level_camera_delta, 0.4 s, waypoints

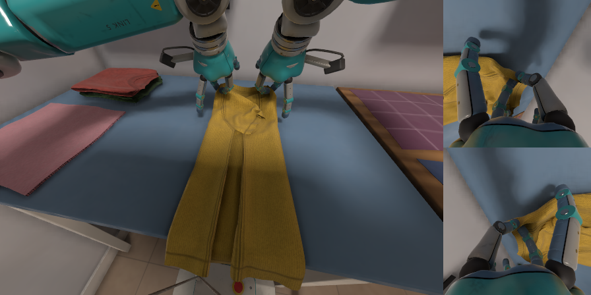R 124 163 363, 9 85 52, -93 26 -26, 0, tips 0 -3 123, 76 0 121, 0 10 121, -76 0 122. L -7 164 373, 9 85 52, -78 -26 57, 0, tips 0 5 124, 76 0 122, 0 -9 122, -76 0 122. Base. Head 9 46. Camera 1030, 0 72 70, 100 0 0

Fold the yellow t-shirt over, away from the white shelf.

R500493498504499500500t500524481i500500500m500470477r499500500 L499493498504500499499t500475481i499500500m500532474r500500500 B500500500
